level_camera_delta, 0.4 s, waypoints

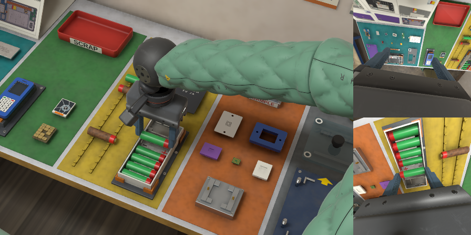R 1 873 690, 0 100 0, -92 0 40, 64. L -395 629 1016, 0 100 0, 86 0 -51, 110. Camera 932, 4 76 65, 100 -5 0

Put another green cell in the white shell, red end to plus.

R500515501500501500490 L500500500500500500500
